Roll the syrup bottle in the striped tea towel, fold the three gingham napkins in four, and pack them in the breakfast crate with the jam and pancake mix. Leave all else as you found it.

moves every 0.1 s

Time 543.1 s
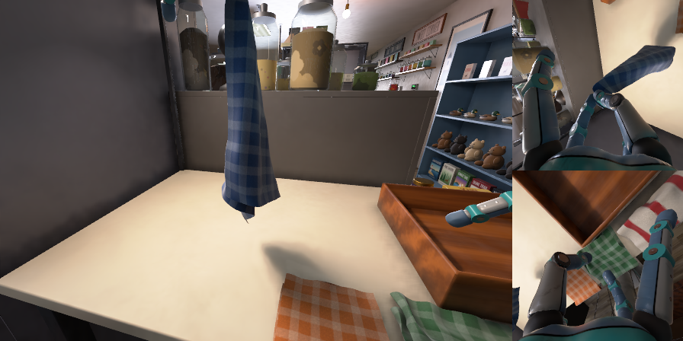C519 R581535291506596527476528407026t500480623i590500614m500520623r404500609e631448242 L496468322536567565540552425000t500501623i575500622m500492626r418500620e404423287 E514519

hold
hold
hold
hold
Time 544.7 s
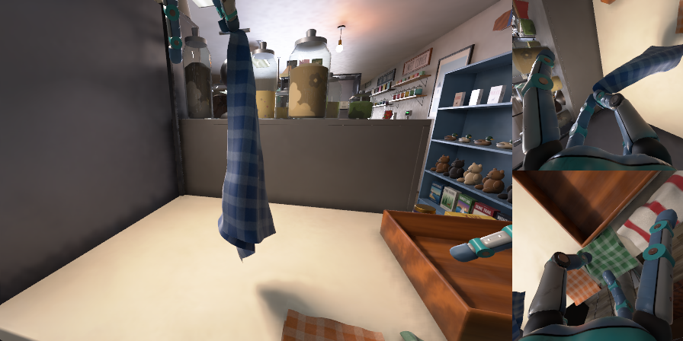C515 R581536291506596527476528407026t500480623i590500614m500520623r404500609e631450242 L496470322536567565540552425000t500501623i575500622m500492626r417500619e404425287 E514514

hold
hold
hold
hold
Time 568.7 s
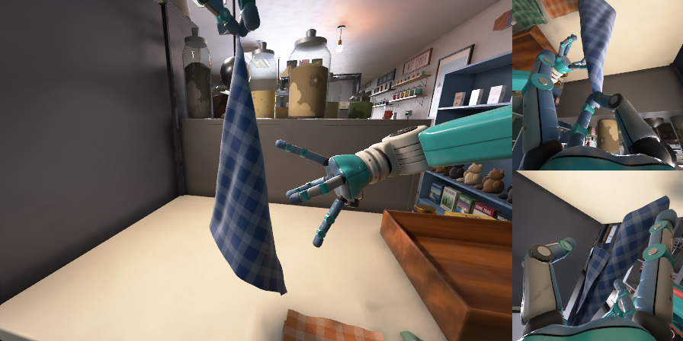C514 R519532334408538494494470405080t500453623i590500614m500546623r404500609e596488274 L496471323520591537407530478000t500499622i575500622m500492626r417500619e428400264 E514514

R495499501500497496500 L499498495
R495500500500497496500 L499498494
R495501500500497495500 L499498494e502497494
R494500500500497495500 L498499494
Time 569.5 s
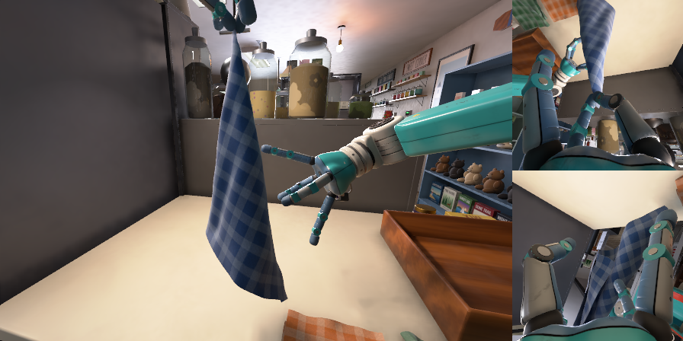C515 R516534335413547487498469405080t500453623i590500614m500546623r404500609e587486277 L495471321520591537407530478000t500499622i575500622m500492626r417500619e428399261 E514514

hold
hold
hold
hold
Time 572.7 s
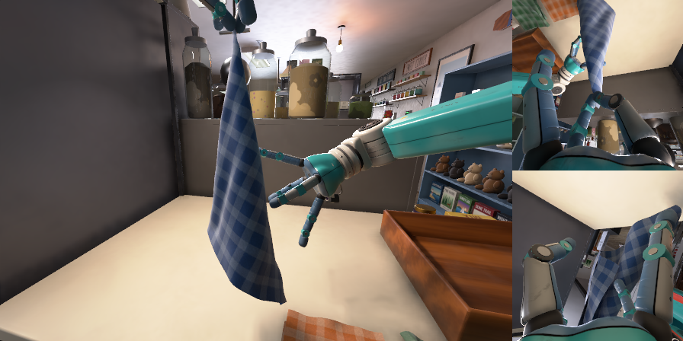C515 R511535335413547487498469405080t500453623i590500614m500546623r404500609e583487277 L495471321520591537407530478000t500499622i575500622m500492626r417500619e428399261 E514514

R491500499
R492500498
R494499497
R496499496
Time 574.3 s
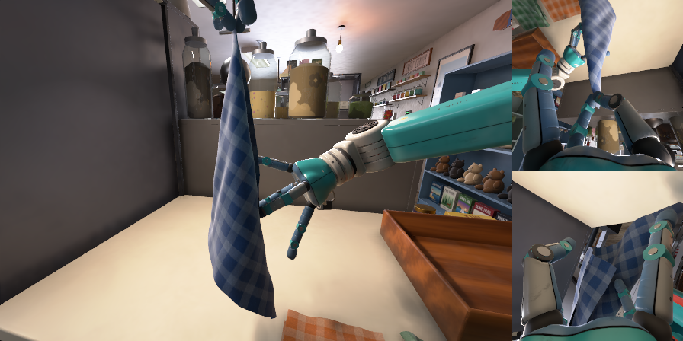C515 R505535328413547487498470405080t500453623i590500614m500546623r404500609e588485277 L495471321520591537407530478000t500499622i575500622m500492626r417500619e428399261 E514514

hold
hold
R499498499
hold
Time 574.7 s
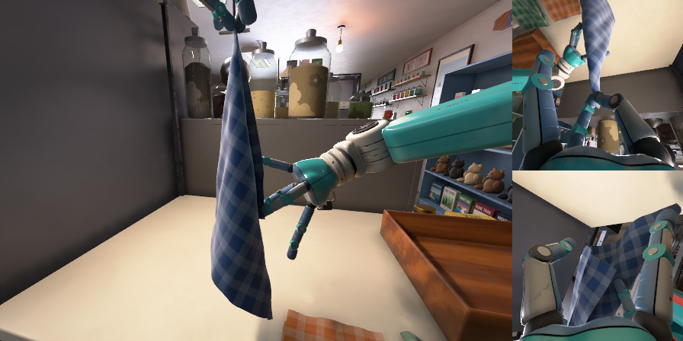C515 R505535328413547487498469405080t500453623i590500614m500546623r404500609e588485276 L495471321520591537407530478000t500499622i575500622m500492626r417500619e428399261 E514514

hold
hold
R500499499
hold
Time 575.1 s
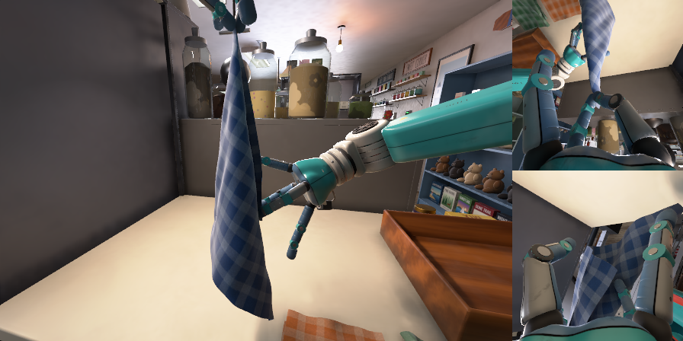C515 R505535328413547487498469405080t500453623i590500614m500546623r404500609e588485277 L495471321520591537407530478000t500499622i575500622m500492626r417500619e428399261 E514514

hold
hold
hold
hold
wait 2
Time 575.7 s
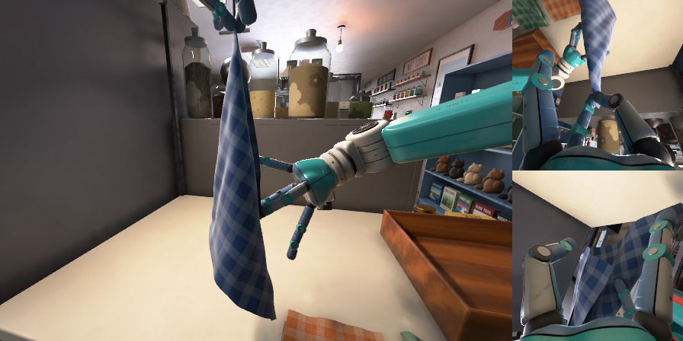C515 R505535328413547487498469405080t500453623i590500614m500546623r404500609e588485277 L495471321520591537407530478000t500499622i575500622m500492626r417500619e428399261 E514514

R499498499501501500500t500505500i506500494m500495500
R499498499501503501500
R499498499501503501500t500505500
R499499499501503501500t500505500m500495500
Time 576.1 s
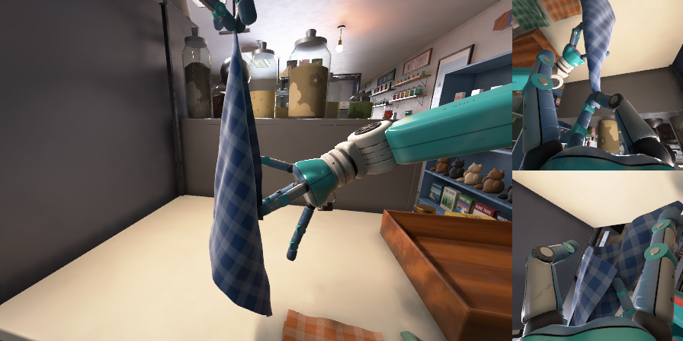C515 R505535328412546491495471405071t500458623i592500612m500542623r404500609e590485276 L495471321520591537407530478000t500499622i575500622m500492626r417500619e427399261 E514514

R498498499501504501500t500505500m500495500
R498498498501504501500t500505500m500495500
R499498498501504501500t500505500m500495500
R499499498500503502500t500505500m500495500
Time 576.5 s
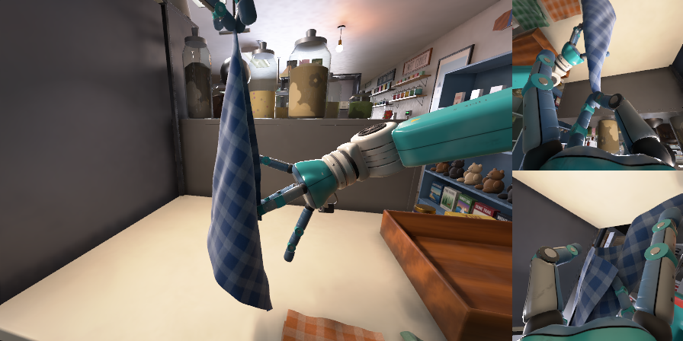C515 R504535328411545497489472405059t500464623i592500612m500537623r404500609e593485275 L495471321520591537407530478000t500499622i575500622m500492626r417500619e427399261 E514514

R499499499500503502500t500505500m500495500
R499498499501504501500t500505500m500494500
R500498498501504501500t500505500m500494500
R500498498501503501500t500505500m500494500
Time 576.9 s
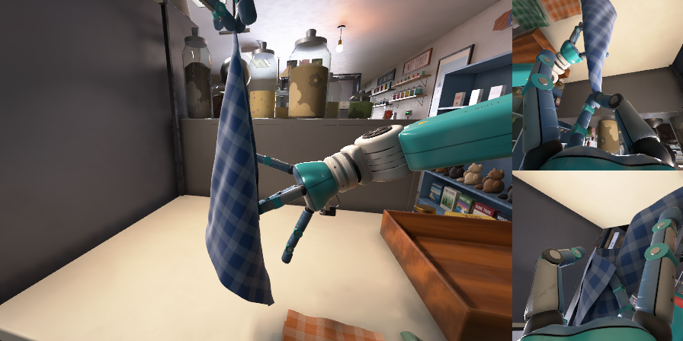C515 R504535327410543501485472405047t500470623i592500612m500530623r404500609e595486274 L495471321520591537407530478000t500499622i575500622m500492626r417500619e428399261 E514514

R500498498501503501500t500505500m500494500
R499498498501504501500t500505500m500494500
R499499498501504501500t500505500m500494500
R499499498501504501500t500505500m500494500
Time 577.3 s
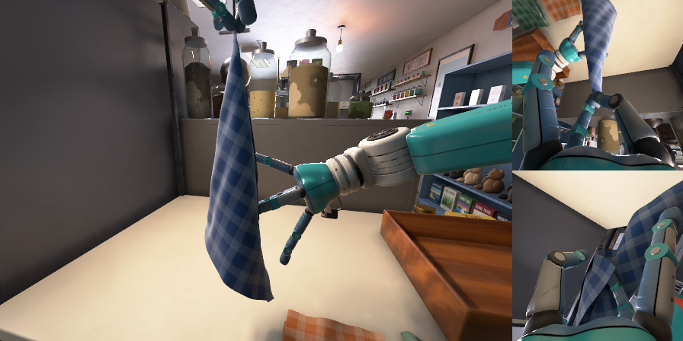C515 R504535327409541507480473406034t500476623i592500612m500524624r404500609e598486273 L495471321520591537407530478000t500499622i575500622m500492626r417500619e428399261 E514514

R500498498501503501500t500505500m500494500
R500498497501503501500t500505500m500494500
R499499497501504501500t500505500m500494500
R499499497501504501500t500505500m500494500
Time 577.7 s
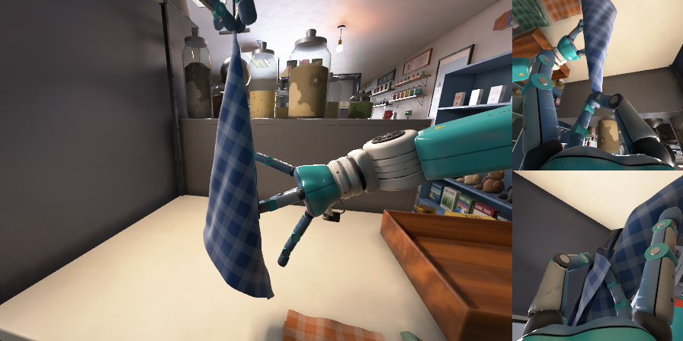C515 R503535326409540513476474407022t500482623i592500612m500517624r404500609e600486272 L495471321520591537407530478000t500499622i575500622m500492626r417500619e427399261 E514514

R499498497501503501500t500505500m500494500
R500498497501503501500t500505500m500494500
R500498497500504502500t500505500m500494499
R499498496500504502500t500505500m500493499
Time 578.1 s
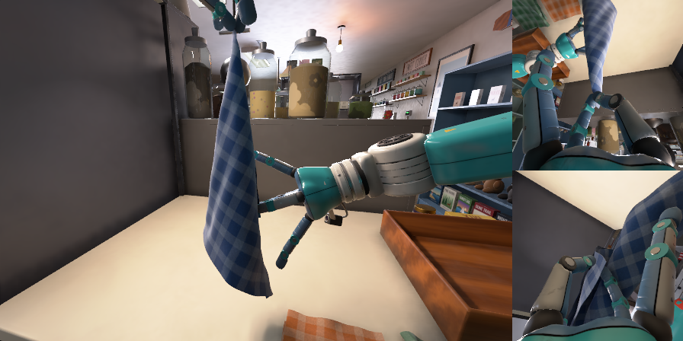C515 R504534326409538518471474408010t500488623i592500612m500511624r404500609e602487271 L495471321520591537407530478000t500499622i575500622m500492626r417500619e428399261 E514514

R499498496t500505500m500494500
R499498497t500505500m500495500
R499498497t500505500m500494500
R499498497t500505500m500493502
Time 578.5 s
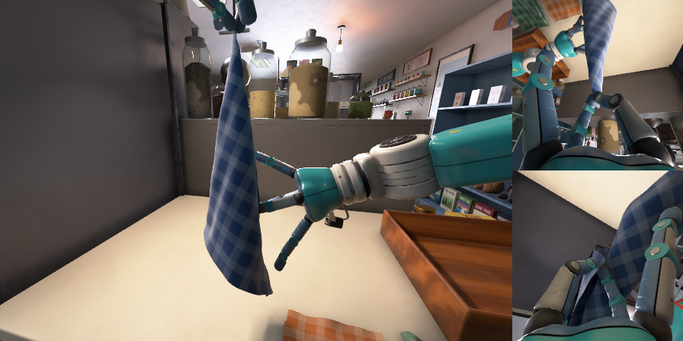C515 R503534324409537519470474408000t500493624i592500612m500506624r404500609e603488271 L495471321520591537407530478000t500499622i575500622m500492626r417500619e428399261 E514514

Rt500506500m500493501
R499498498t500507499m500492499
Rt500505498
Rt500510494i503500498m500483492r501500501
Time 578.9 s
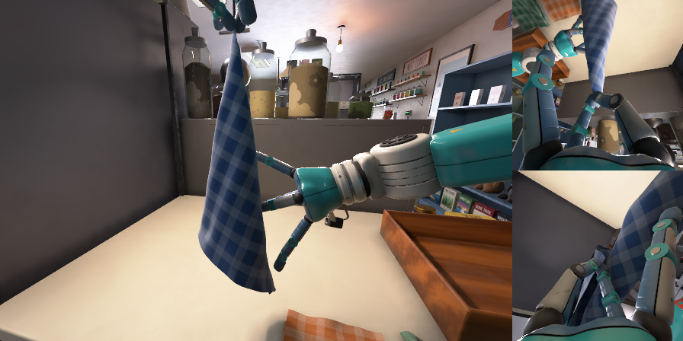C515 R503534324409537519471474408000t500495625i592500612m500506628r404500609e603487271 L495471321520591537407530478000t500499622i575500622m500492626r417500619e428399261 E514514

Rt500515491i500500499m500475486r504500503
Rt500518489i497500502m500470482r505500504
Rt500517489i495500504r505500504
Ri495500504r505500504
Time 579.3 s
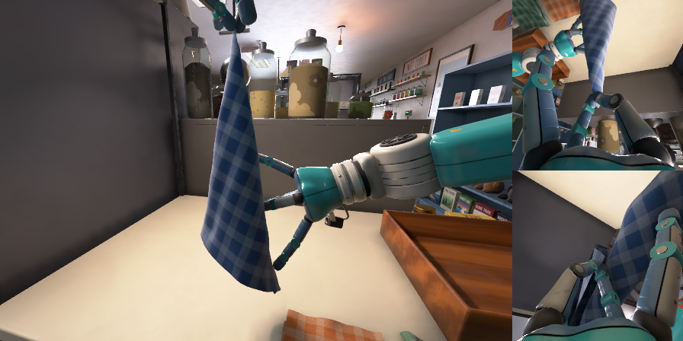C515 R503534324409537519471474408000t500495625i590500613m500503627r409500613e603487271 L495471321520591537407530478000t500499622i575500622m500492626r417500619e427399261 E514514

Ri494500504r505500504
Ri494500504r506500504
Ri494500504r506500504
R500499499i494500503r506500504
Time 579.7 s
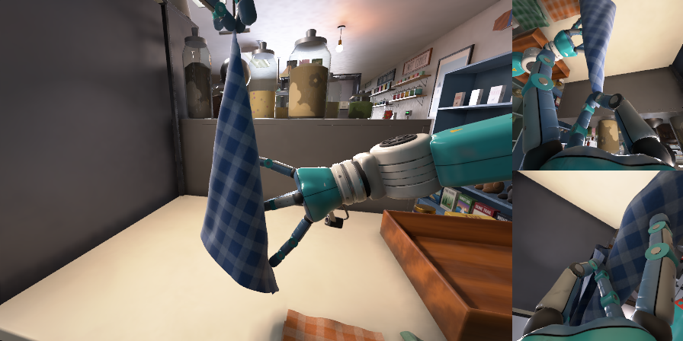C515 R503534324409537519471474408000t500495625i584500618m500503626r415500617e603487271 L495471321520591537407530478000t500499622i575500622m500492626r417500619e428399261 E514514

Ri495500503r506500503
Ri496500502
Ri496500502
Rr504500502
R501498499501500499500r504500502
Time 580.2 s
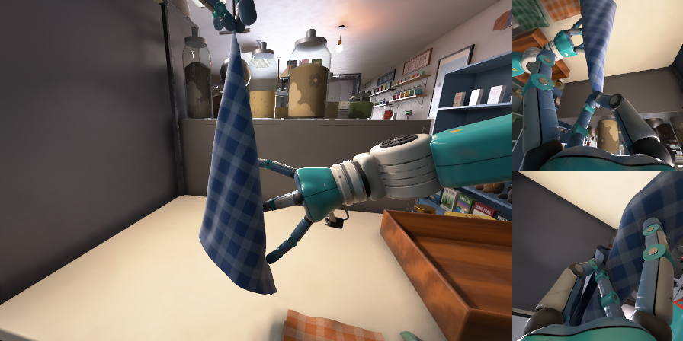C515 R503534324409537519471474408000t500495625i578500621m500503626r421500620e604487271 L495471321520591537407530478000t500499622i575500622m500492626r417500619e428399261 E514514

R504496498502501498500i498500501 L498499499501504502500
R507494498502501497500i498500501 L496499500502508504500
R508493498502501496500 L495499500503509504500
R509493498503502496500 L495499501502509504500e492504506
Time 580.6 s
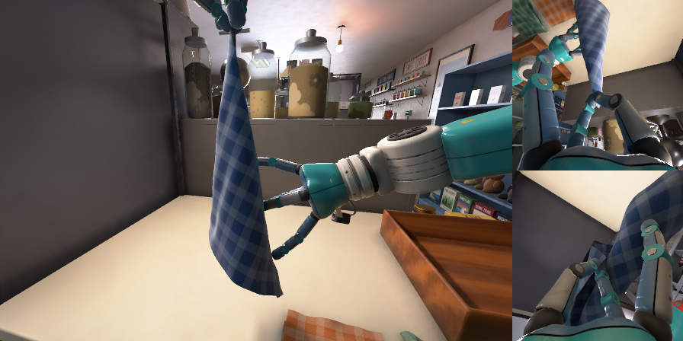C515 R506532324411540521468478408000t500495625i576500622m500503626r424500622e605483270 L494471321520591537404526487000t500499622i575500622m500492626r417500619e426400262 E514514

R508493497503502496500 L495499501502509505500e489507511
R508493498503501496500 L495499501502509505500e487508513
R508493498502501496500 L495499501503509504500e487508512
R508493498502502496500 L495499501503509504500e487509512
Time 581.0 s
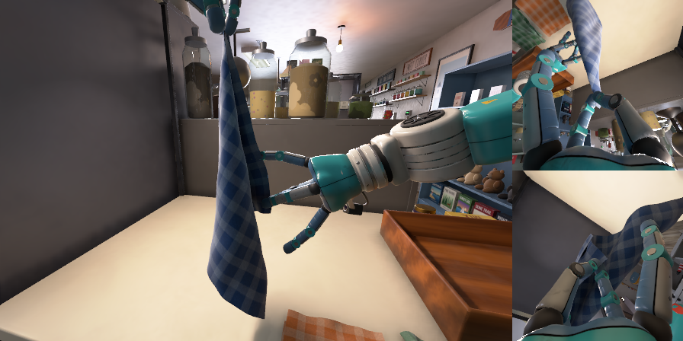C515 R509530323414545525465483408000t500495625i576500622m500503626r424500622e608477269 L492471322519591537402520501000t500499622i575500622m500492626r417500619e421403266 E514514

R508493498503502496500 L494499501503509505500e488509511
R508493498503501496500 L494499501502509504500
R508492498503501496500 L495500501502509504500
R508492497503502496500 L496500501503509504500
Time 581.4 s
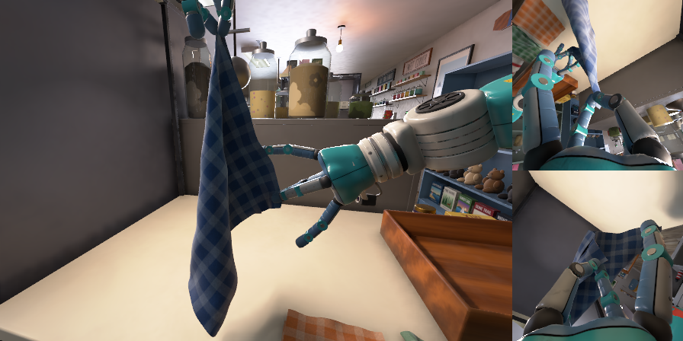C515 R513528323417548529462489408000t500495625i576500622m500503626r424500622e609470268 L490472323518591538402513515000t500499622i575500622m500492626r417500619e417406270 E514514

R508492497502502496500 L495500501503509505500
R507492497502501496500 L494500501502509505500e492506507
R506493497503501496500 L494500501502509504500e490509510
R507493498503502495500 L495500501502509504500e491508507
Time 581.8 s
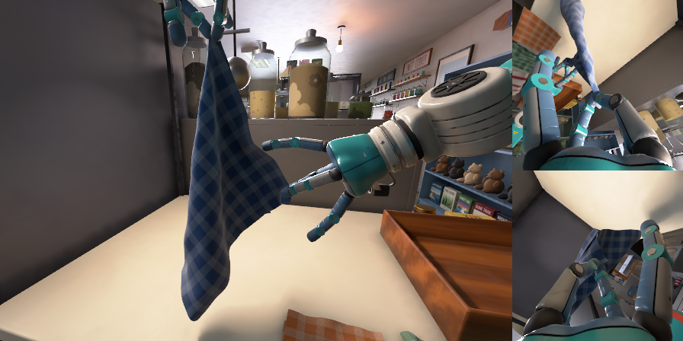C515 R516525322421552533459495409000t500495625i576500622m500503626r424500622e610463267 L488472324517591539404506528000t500499622i575500622m500492626r417500619e414408272 E514514

R507492497502502494500 L495500501502511505500e494505504
R507491496502501492500 L494500501502512506500
R507491497503501491500 L494501501502512506500
R507491497503501490500 L494503501502511505500
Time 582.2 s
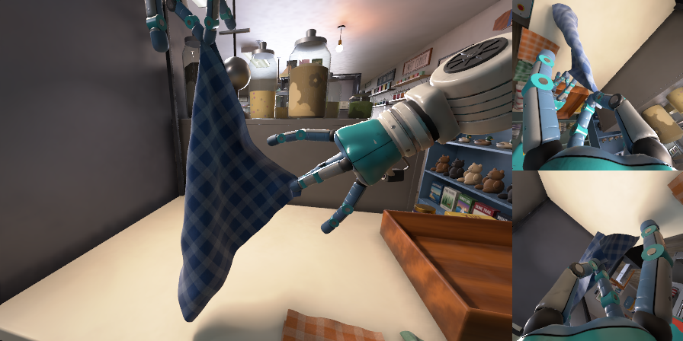C514 R520522321428559536457503410000t500495624i576500622m500503627r424500622e607451265 L485473325516591538410497544000t500499622i575500622m500492626r417500619e412410274 E514514

R507491497502501490500 L494503501502511505500
R507491497502502491500 L494503502503512506500
R507491497503502491500 L493504502503512506500
R507491496503501490500 L493505501502512505500
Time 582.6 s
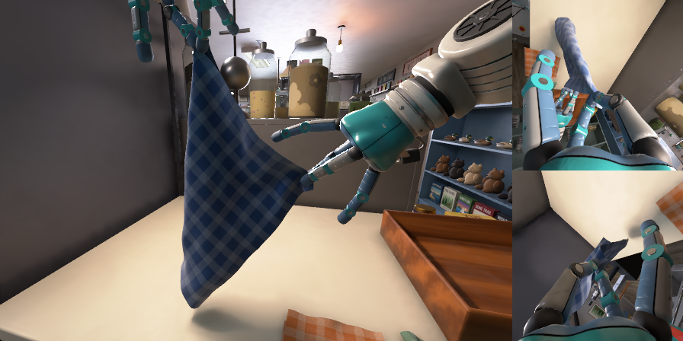C515 R523519321437567540456513411000t500495624i576500622m500503627r424500622e600438263 L483475326515591538420488559000t500499622i575500622m500492626r417500619e409412275 E514514

R506491496502501490500 L494505501502512505500
R506491497502502491500 L494506502502512506500
R506491497503502491500 L494506502502511506500
R506491497503501490500 L495506501502511506500
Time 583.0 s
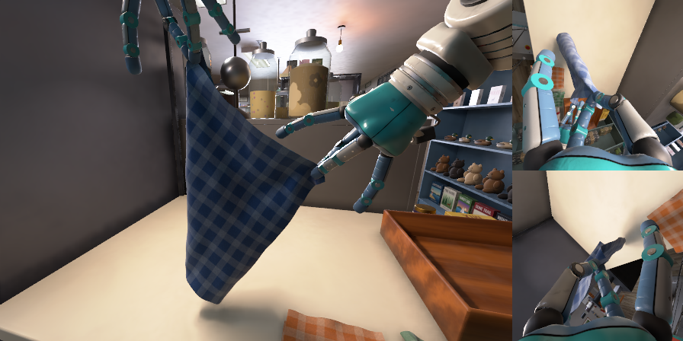C515 R527516320448573545456522413000t500495624i576500622m500503627r424500622e591426259 L480478327514591538433481571000t500499622i575500622m500492626r417500619e407414277 E514514

R505491497503501490500 L495506501502512506500
R504491497502502491500 L495506501503512505500
R504491498502502491500 L495506501503512505500
R504492498502501490500 L496506501502511506500
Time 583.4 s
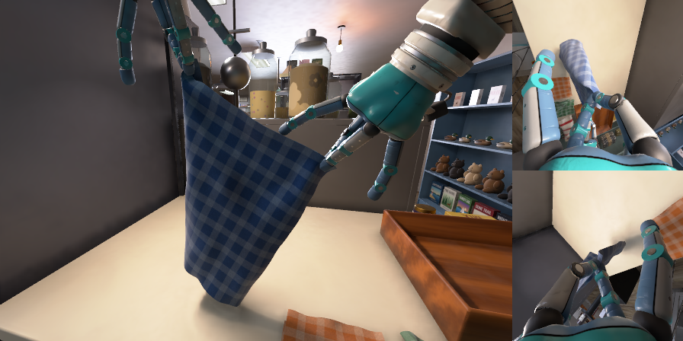C515 R529513319460578548458531415000t500496624i576500622m500503627r424500622e580417254 L478481328514591539448473581000t500499622i575500622m500492626r417500619e406416278 E514514

R503492498501500491500 L496505502501510505500
R502492498499500492500 L497505501501510505500
R502492499498500492500 L497506501501510504500
R502491498497500492500 L497507501501509504500
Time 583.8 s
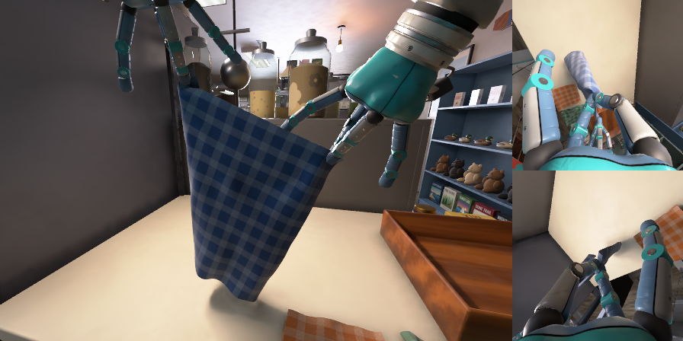C515 R530510318470582548462536415000t500496624i576500622m500503627r424500622e569412250 L477484328513592538464469588000t500499622i575500622m500492626r417500619e405418280 E514514

R502491498497500492500 L497507501501509504500
R502492498498500493500 L497507501501509505500e501501502
R502492498498500493500 L497507501501509505500e501500501
R502492498498500492500 L498507501501510505500
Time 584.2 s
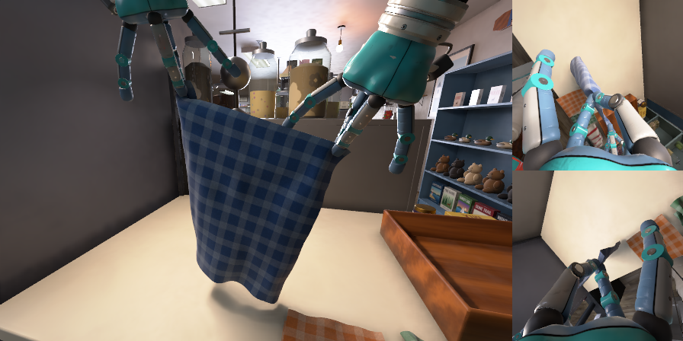C515 R532507318479587545466537413000t500496624i576500622m500503627r424500622e561409246 L476488329511592537478466591000t500499622i575500622m500492626r417500619e405418281 E514514

R501492498498500492500 L498507500501510504500
R501491499498500492500 L497507500501509504500
R501491498498500493500 L497507501501509505500
R501492498498500493500 L498508501501510505500
